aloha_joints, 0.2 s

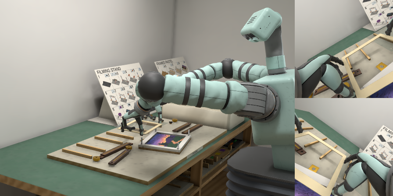R joints 96 51 -84 98 75 -64 103, 607 -61 83, -1 24 -97, 100 2 -1, 44, tips 9 -1 104, 17 83 104, 5 29 79. L joints 98 61 -90 108 73 -69 119, 587 126 84, 3 -24 -97, -98 -20 2, 44, tips 7 1 104, 18 -83 105, 4 -29 78. Torso joints 176. Base. Camera -258 1502 560, 48 -85 -20, -86 -50 4
[1.712, 1.059, -1.564, 1.882, 1.273, -1.201, 2.079, 0.54, 0.007, 0.001, 0.104, 0.018, -0.083, 0.105, 0.004, -0.029, 0.078, 1.676, 0.891, -1.471, 1.706, 1.306, -1.118, 1.790, 0.55, 0.009, -0.001, 0.104, 0.017, 0.083, 0.104, 0.005, 0.029, 0.079, 0.176, 0.000, 0.000, 0.000]

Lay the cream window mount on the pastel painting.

[1.731, 1.055, -1.573, 2.011, 1.277, -1.320, 2.257, 0.54, 0.011, 0.001, 0.104, 0.020, -0.082, 0.105, 0.004, -0.029, 0.078, 1.661, 0.963, -1.467, 1.834, 1.295, -1.122, 1.803, 0.57, 0.013, -0.002, 0.104, 0.020, 0.083, 0.104, 0.004, 0.029, 0.080, 0.176, 0.000, 0.000, 0.000]
